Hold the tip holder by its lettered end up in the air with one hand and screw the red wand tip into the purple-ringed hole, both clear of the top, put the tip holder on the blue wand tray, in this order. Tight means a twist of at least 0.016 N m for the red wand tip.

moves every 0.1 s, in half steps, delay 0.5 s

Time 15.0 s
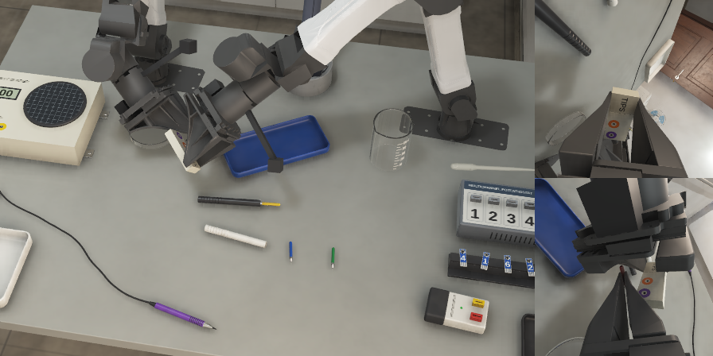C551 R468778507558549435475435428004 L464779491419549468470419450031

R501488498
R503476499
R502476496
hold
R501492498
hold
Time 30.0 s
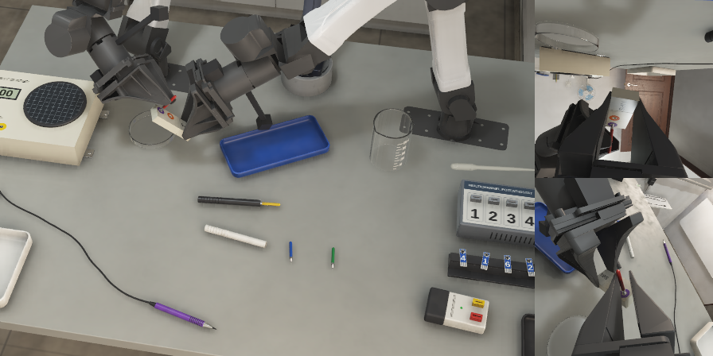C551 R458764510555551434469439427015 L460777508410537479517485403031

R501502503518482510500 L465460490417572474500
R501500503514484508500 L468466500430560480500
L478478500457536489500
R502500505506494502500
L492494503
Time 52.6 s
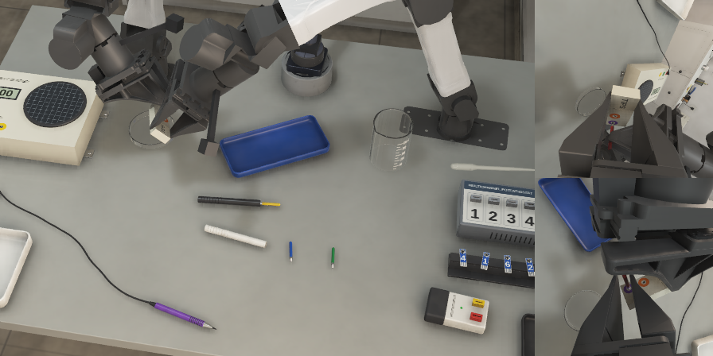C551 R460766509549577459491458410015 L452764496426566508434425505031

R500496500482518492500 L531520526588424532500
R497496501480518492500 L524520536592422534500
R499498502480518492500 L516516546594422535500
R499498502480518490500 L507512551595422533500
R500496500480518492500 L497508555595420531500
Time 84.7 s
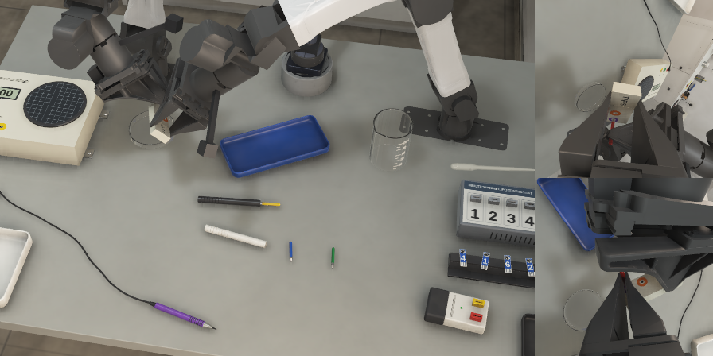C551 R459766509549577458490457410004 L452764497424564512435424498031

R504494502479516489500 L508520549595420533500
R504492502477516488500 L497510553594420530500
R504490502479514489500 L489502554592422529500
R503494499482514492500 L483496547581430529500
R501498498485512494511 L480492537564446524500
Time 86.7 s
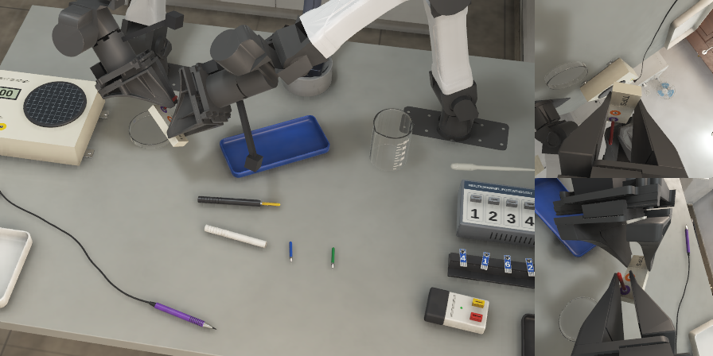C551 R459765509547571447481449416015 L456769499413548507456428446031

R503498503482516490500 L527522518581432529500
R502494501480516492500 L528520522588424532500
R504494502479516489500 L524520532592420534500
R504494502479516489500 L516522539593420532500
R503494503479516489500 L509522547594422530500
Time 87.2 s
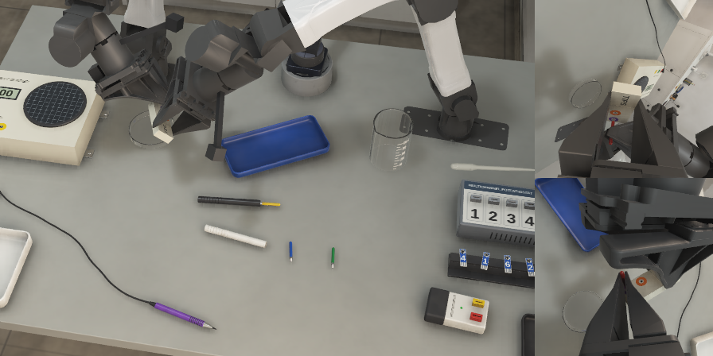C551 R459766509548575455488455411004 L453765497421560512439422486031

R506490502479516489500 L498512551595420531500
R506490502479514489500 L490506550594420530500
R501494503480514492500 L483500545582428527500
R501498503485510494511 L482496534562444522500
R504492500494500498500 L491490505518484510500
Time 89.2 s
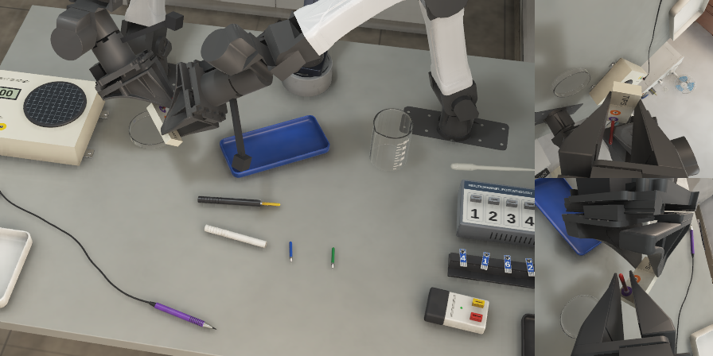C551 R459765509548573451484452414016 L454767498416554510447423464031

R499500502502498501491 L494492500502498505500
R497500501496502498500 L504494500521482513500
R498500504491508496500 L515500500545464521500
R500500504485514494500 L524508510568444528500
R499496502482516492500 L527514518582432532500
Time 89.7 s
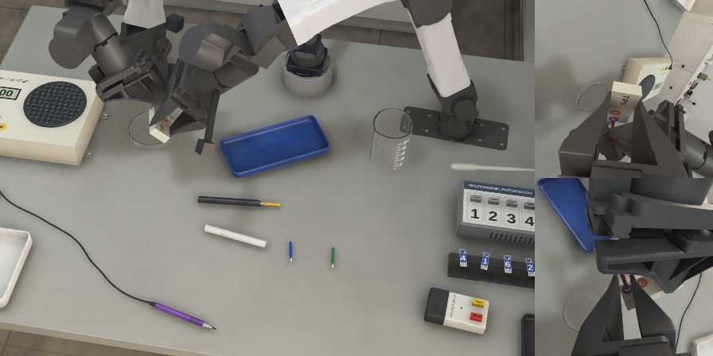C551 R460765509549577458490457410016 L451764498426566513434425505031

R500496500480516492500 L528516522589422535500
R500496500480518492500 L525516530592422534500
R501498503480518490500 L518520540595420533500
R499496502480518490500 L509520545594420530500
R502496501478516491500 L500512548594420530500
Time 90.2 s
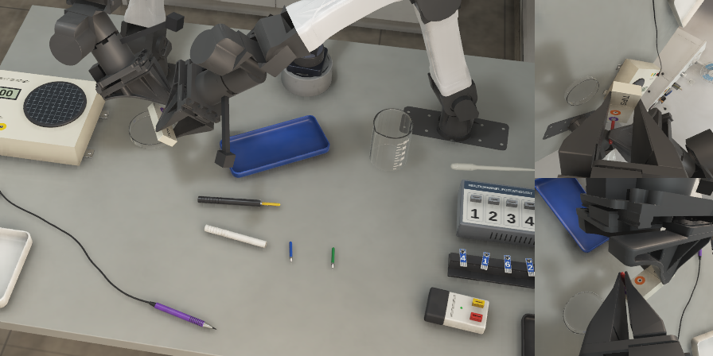C551 R459766510548574453486453413004 L454767498418556511443423470031

R502494501477516493500 L488502549592420529500
R500498500482514492500 L482496544582428527500
R498500499487512495511 L481492535564444524500
R501496498494502498500 L492486508519484512500
R502492496503494503500 L503482482472524499500
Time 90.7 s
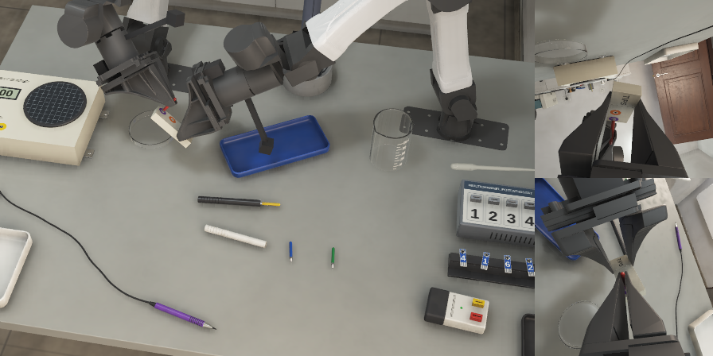C551 R458765510544564437472443423004 L459774505407535488497463407031

R503492497508486506500 L508482464436554488500
R503494497514484508500 L509476452418568483500
R503498499517482507500 L501460446410574482500
R503498499518482508500 L492452447406578481500
R503500499521482507500 L482456454403580477500
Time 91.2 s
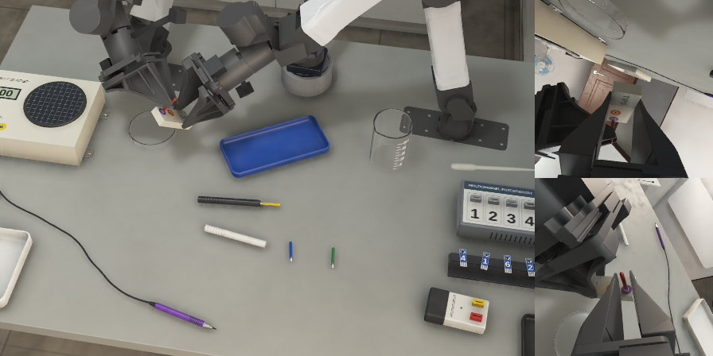C551 R458765510539552424460435435015 L458776515416534459551529419031

R503502499521482507500 L474458459406580476500
R502502501521482507500 L466458467406580476500
R502502501518482508500 L465460475409578475500
R502500501517482507500 L469466487417568476500
R501500503515486506491 L473472497434554481500
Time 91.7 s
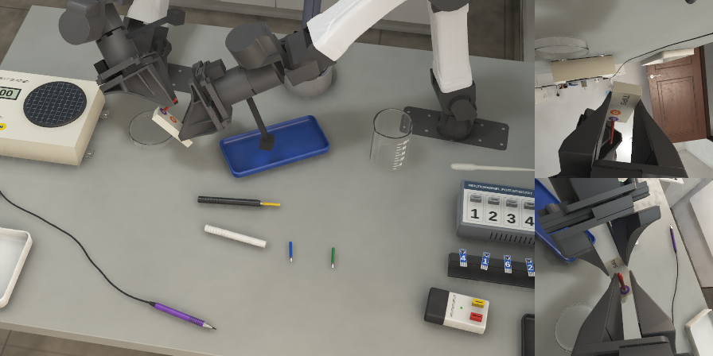C551 R459765509544563436473442423015 L459774504407536489496461408031

R501500503506496500500 L492484494480516496500
R499500502495506496500 L510494498527478513500
R501500503487512495500 L520510508564448524500
R503498503482514492500 L525516517581432529500
R501494503480516492500 L526516521588422532500
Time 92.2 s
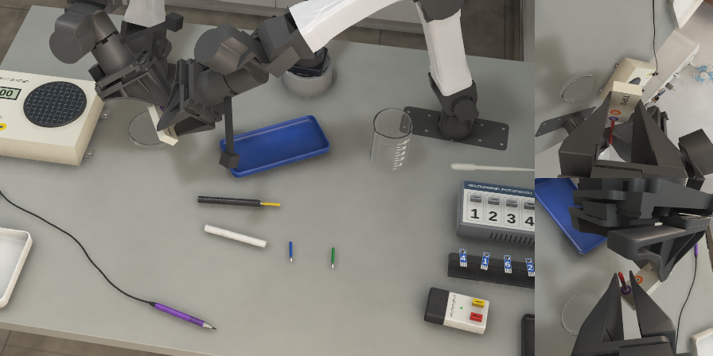C551 R459766509548573452486453413015 L454766498418556512443422473031

R503494503479516489500 L522516531592420534500
R504494502479516489500 L516522539595418533500
R504494502479516489500 L508524544594420530500
R506492502479514489500 L497512549591420531500
R506490502479514489500 L488502549589422530500
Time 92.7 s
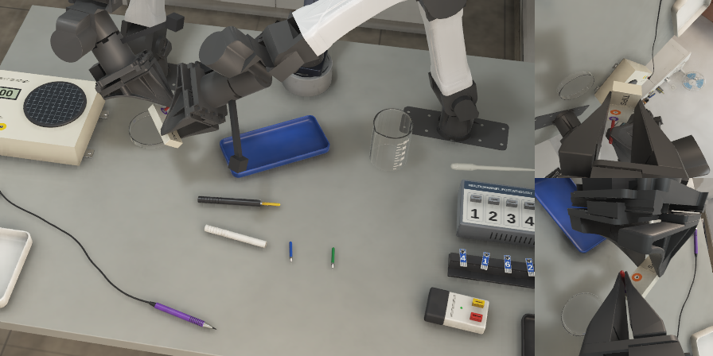C551 R459766509547573451485452414004 L455768499416553511447424461031

R504494502482512490500 L483496547582430527500
R502496501485510494511 L480492537564444524500
R504494500493500497500 L492486510519484512500
R504490500502492501500 L502482484472524499500
R505492498509486504500 L507482466437554489500
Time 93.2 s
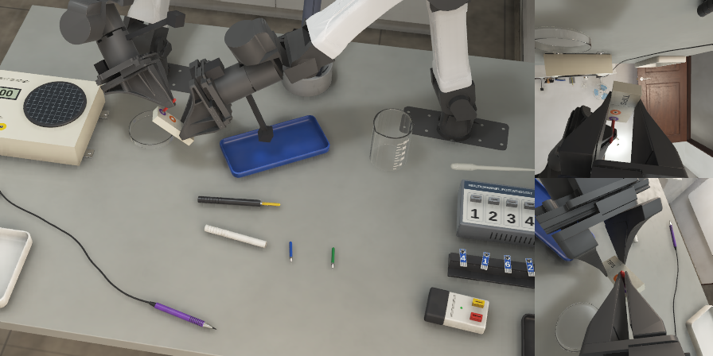C551 R458765510541560431468439428004 L459775509408533477519486403031

R503492497515484506500 L508476454418570483500
R503496497517482507500 L501460446408576481500
R504496500518480508500 L492452447404578480500
R504500500518480508500 L481454451405578478500
R502502501521482507500 L474458459406580476500
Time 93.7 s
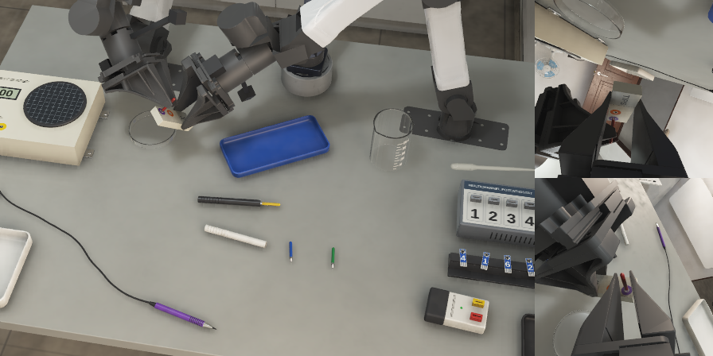C551 R458765510540554426462436433015 L458776514414533462546520413031

R502502501521482507500 L466458467407580474500
R502502501520482508500 L464462477409578475500
R502500501517484507500 L466466488417570476500
R501500503515486506500 L473474497430558480500
L482482497458534487500
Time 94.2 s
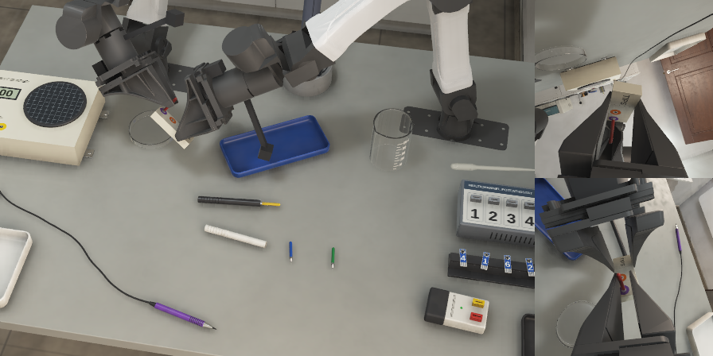C551 R459765509546566440476444420015 L459773502408539496481448417031

hold
R500500500 L493494501496504500500
hold
hold
R497500501496504498491 L504496500521482511500
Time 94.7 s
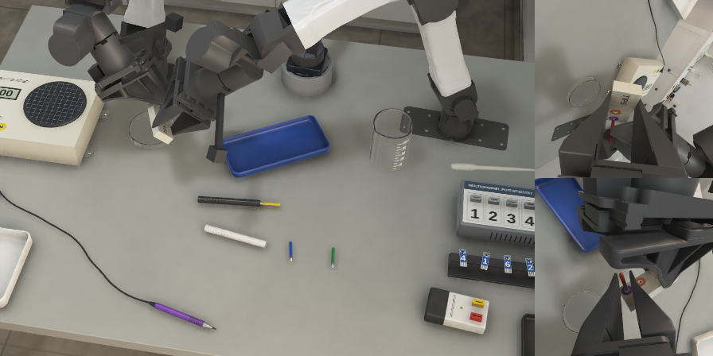C551 R459766509549576457489456411015 L452764498423563513436423496031

R497500501491508496500 L515500500545462521500
R501500503485514494500 L526512511568444528500
R501498503482516492500 L530516517582432532500
R500496500480518492500 L528516520590424533500
R500496500480518490500 L525516528593422532500
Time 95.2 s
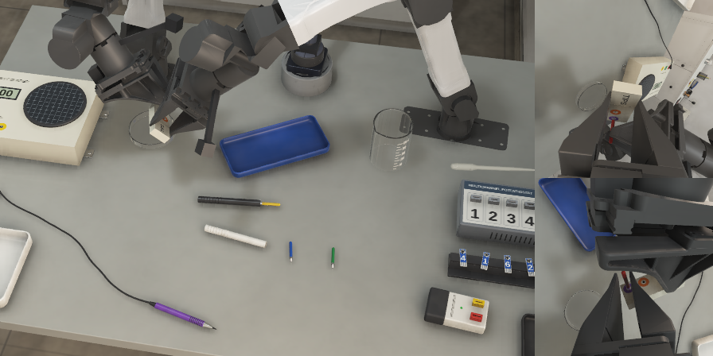C551 R459766509549577459491458410015 L451764498426566513434425505031

R500496500480518490500 L519524538594420530500
R499498502480518492500 L509528545594418528500
R499494502478516491500 L500516548594418528500
R500494500478516491500 L491502548592420529500
R500498500482514492500 L484498543582428527500
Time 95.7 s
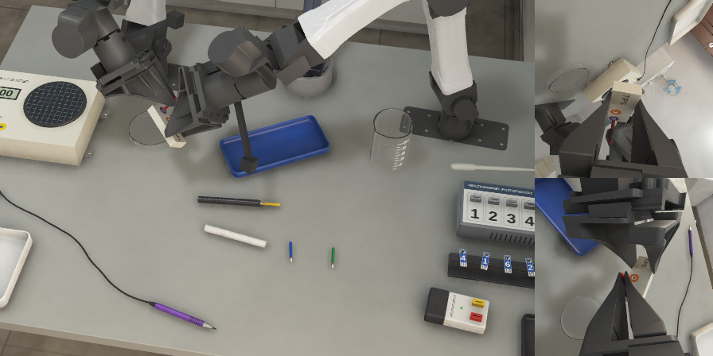C551 R459765510547569445480448417005 L457770501410544504464433436031

R498500499486512496511 L484494532562444522500
R499494497494502500500 L493486506517484511500
R500490496503494503500 L503482482472524499500
R502492496510486506500 L508482464436554488500
R502494496513484510500 L509476452418568483500
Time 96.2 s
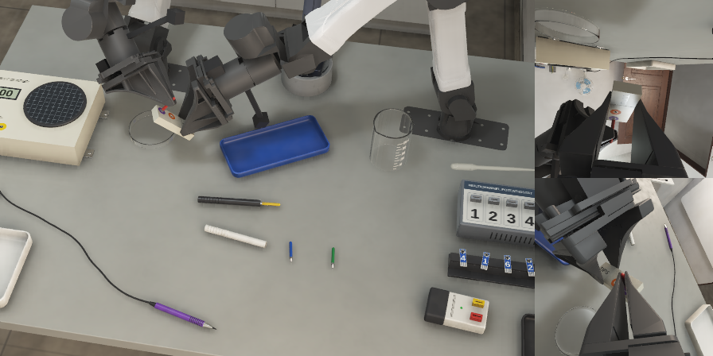C551 R458764510542556428465437430005 L459775512410532470533503406031

R503498497516482509500 L501460446408576481500
R503498499518482508500 L493452449406578481500
R503500499521482507500 L484456454405578478500
R502502501521482507500 L476458460406580476500
R502502501520482508500 L468456467406580476500
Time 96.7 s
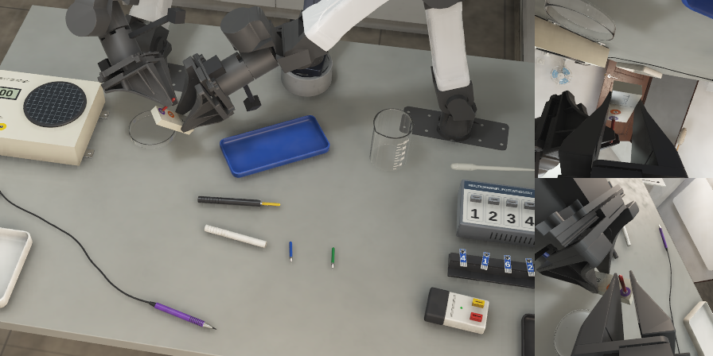C551 R458765510541556428464437431016 L458776512411532468536508407031

R502502501518482508500 L465458475409578475500
R503502499517484507500 L466466488417570476500
R500502500515488506485 L472474499434554481500
R501500503506496502500 L491482496476520494500
R498500504497504497500 L508492497520484510500
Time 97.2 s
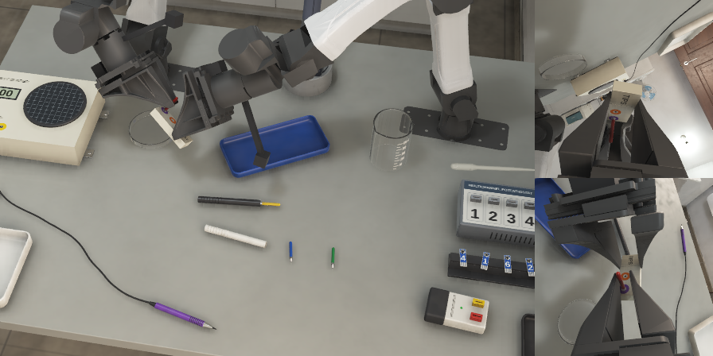C551 R459765509547568444479447418016 L458771501410543503468437430031

R500500504489510495500 L519508506554454520500
R503498503484514491500 L527516513577434530500
R501496503480518490500 L528518516588424532500
R502494501480518490500 L525518523592422534500
R502494501480518492500 L519514532593422532500
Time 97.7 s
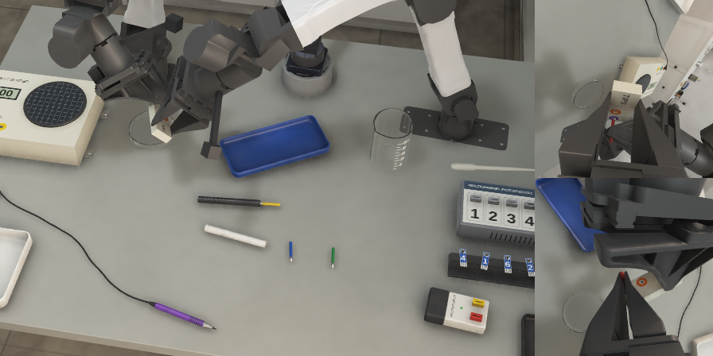C551 R459765509549576457489456411004 L452764498424563514436423497031

R502494501480516490500 L515512537591422531500
R502494501480514490500 L508516538584426526500
R502494501482512490500 L501518535577430523500
R501492498483512493500 L491508531569438522500
R501494498485510494500 L487500527560446518500
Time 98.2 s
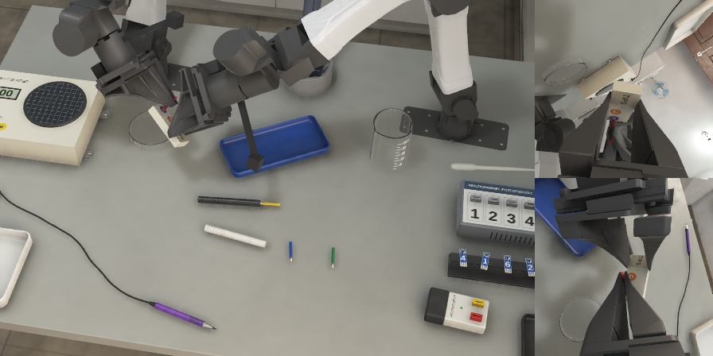C551 R459766510546568443478447418004 L457771502409541502472439426031

R497496497486508496500 L484496522548456515500
R497498497490508498500 L488496514536466513500
R499496497492506499500 L489494511528474511500
R499496497 L491492507522478509500
R499496497493502501500 L491494501515484506500
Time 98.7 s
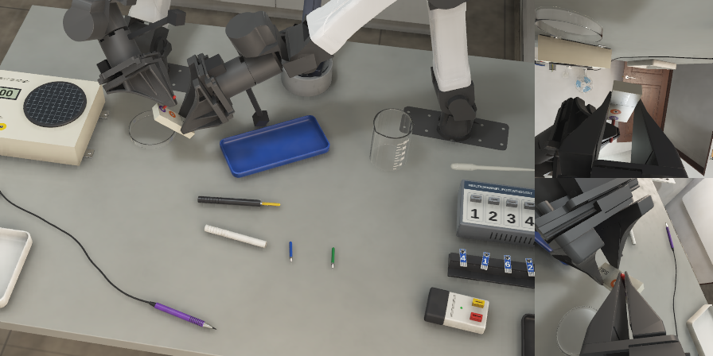C551 R459765510542557430465438429004 L459775512409531471531502405031

hold
L494498498
hold
R499498497497500501511
R500494500
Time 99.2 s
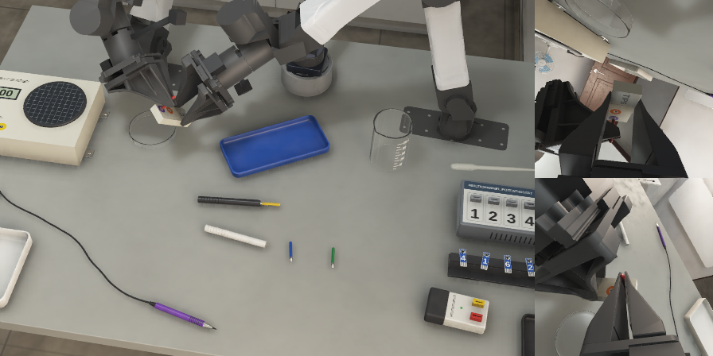C551 R458765511539552424460435435004 L457775517416534459552532421031

R498488506
R486482518500500500500
R477468529 L497498497500496500500
R474440532497500503500 L510504496499502491500
R473424528498502506515 L526512494500508480500
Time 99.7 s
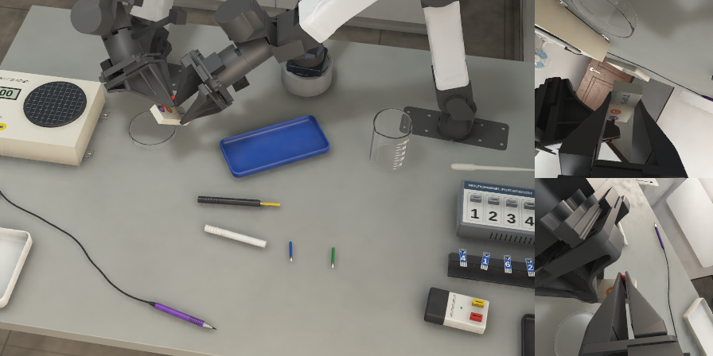C551 R458765510538551423460435436014 L457775517416534457553534423031

R470436525498504510500 L544518494498512469500
R470468525500506511500 L557518489499512465500
R478508521501506509500 L566514486501512461500
R488532514497504507500 L570510488503512462500
R495528507496502505500 L575508492503512462500
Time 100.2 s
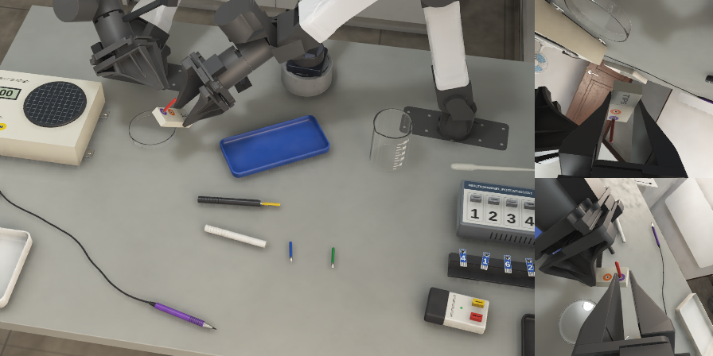C551 R454758516537552423460434436015 L458777516418539458554531422031

L582510495505512461500
R497500497 L588508497508510460500
L589502500510510461500
L582494501509510467500
L568488502509508473500
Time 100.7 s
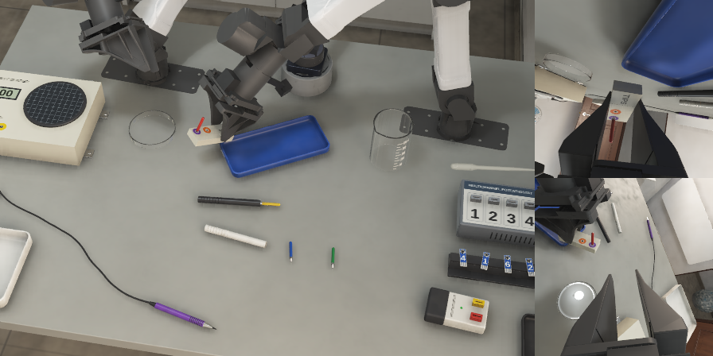C551 R448756521530557423463433436030 L473787515431565466554514417031

L539484501505504487500
hold
hold
hold
L498504495500500500500
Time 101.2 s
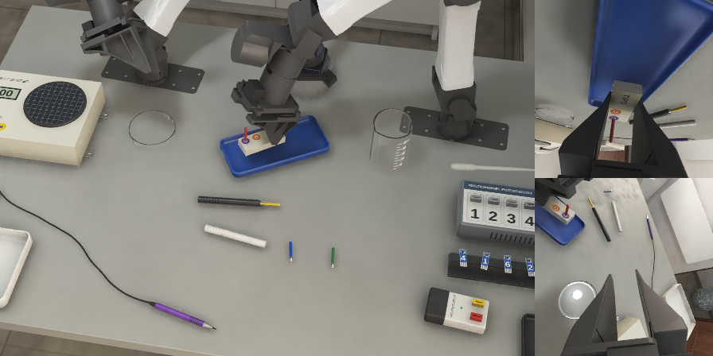C551 R448758522529557423464432436030 L498792516460589479548501412031

L500520494498500499500
L500530494498500499500
L502536494
L502536494
L500534496499500497500
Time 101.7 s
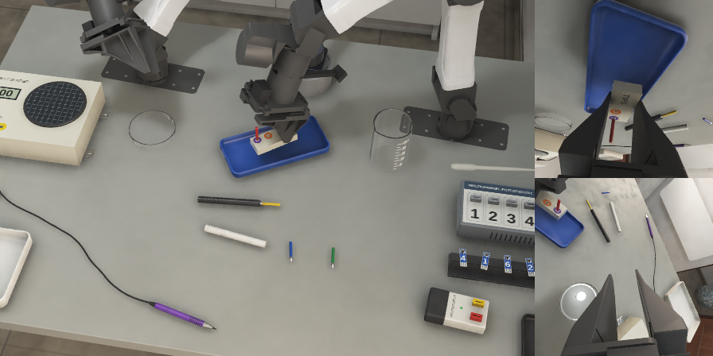C551 R448758522529557423464432436030 L502792516464591481547500412031

L500528496
L498522495498500499500
L504522495
hold
hold
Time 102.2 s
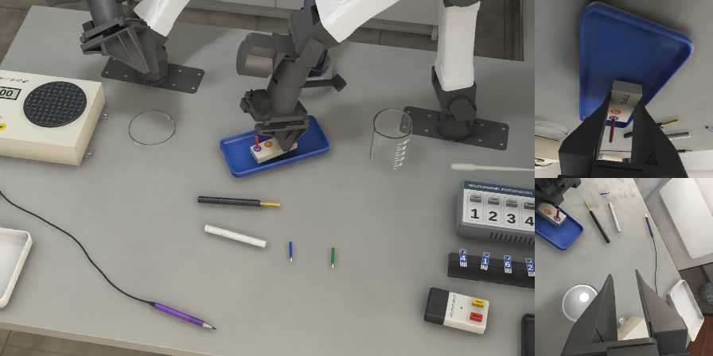C551 R448758522529557423463432436030 L502797516464591480547499412031

hold
L509510499500500496517
L502498501500500500500
L498476499499500502500
L498452499498500504500
L503432503
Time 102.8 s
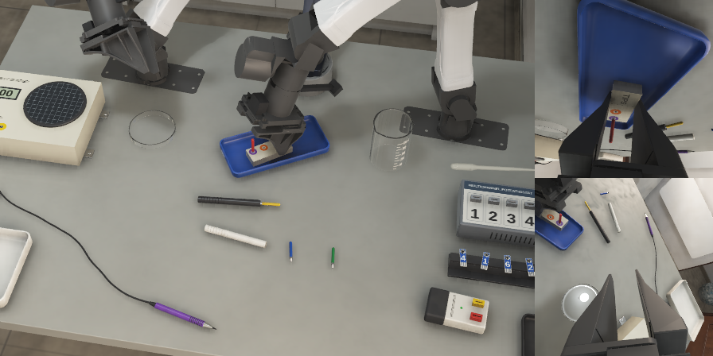C551 R448758522529557423463432436030 L500799516462590480547500412031

L511424509
L522426516
L529432519
L530442517
L525452513499498502500
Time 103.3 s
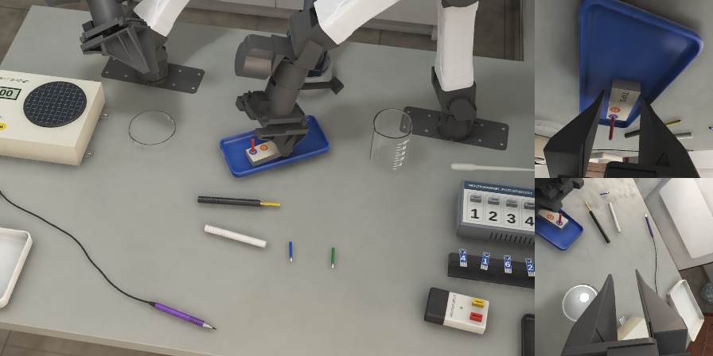C551 R448758522529557423463432436030 L500798516463591480547500412048

L515468506
L506480502
hold
hold
hold
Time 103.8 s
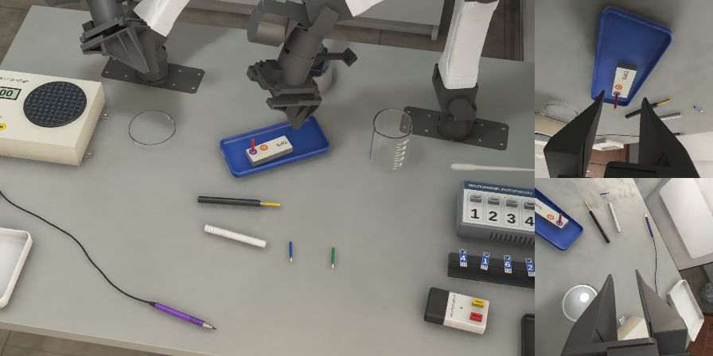C551 R448758522529557423463432436030 L506782519461590480547500412048

hold
hold
hold
hold
hold
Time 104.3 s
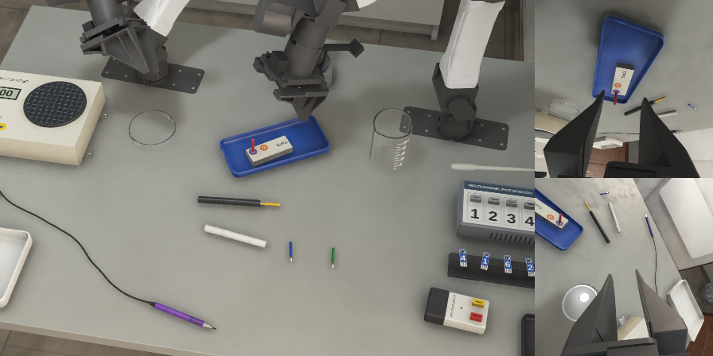C551 R448758522529557423463432436030 L508779520462590480547500412048

hold
hold
hold
hold
hold
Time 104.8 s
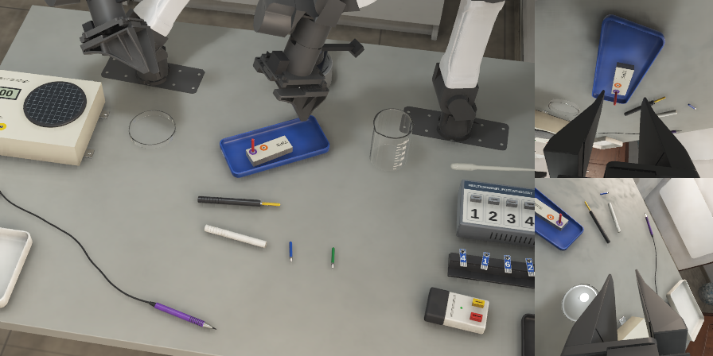C551 R448758522529557423463432436030 L508779520462590480547500412048

done
